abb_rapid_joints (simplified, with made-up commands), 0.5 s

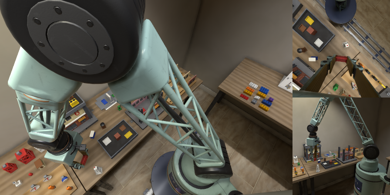R joints 37 27 124 0 29 7, 515 -363 125, 0 0 -100, 69 72 0, 47. Torso joints 30. Base. Camera 343 -22 930, -33 -49 -80, -83 55 1
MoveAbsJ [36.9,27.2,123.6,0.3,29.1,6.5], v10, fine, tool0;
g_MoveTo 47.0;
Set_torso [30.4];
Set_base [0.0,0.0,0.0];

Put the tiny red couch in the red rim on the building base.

MoveAbsJ [37.0,26.8,123.6,0.4,29.6,6.3], v10, fine, tool0;
g_MoveTo 39.4;
Set_base [-2.3,-0.3,0.0];
